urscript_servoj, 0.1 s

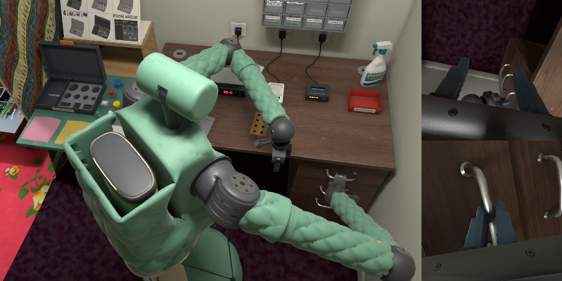R joints 58 51 -107 99 -25 -32 4, 755 -242 49, 76 33 -55, -43 -38 -82, 12. L joints 73 19 -91 130 74 -95 63, 434 -100 353, -1 0 -100, 75 66 0, 60. Torso joints 698. Base. Camera -247 -638 1673, 33 49 -81, 79 -62 -5
servoj([1.0119, 0.8953, -1.8660, 1.7343, -0.4327, -0.5527, 0.0753]) # right
rq_move(228) # right
servoj([1.2826, 0.3235, -1.5903, 2.2761, 1.2871, -1.6633, 1.0965]) # left
rq_move(115) # left
set_torso([0.698])
set_base([0.000, 0.000, 0.0000])

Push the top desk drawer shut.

servoj([1.0119, 0.8894, -1.8689, 1.7295, -0.4351, -0.5480, 0.0692]) # right
rq_move(254) # right
set_base([0.000, 0.000, 0.0002])
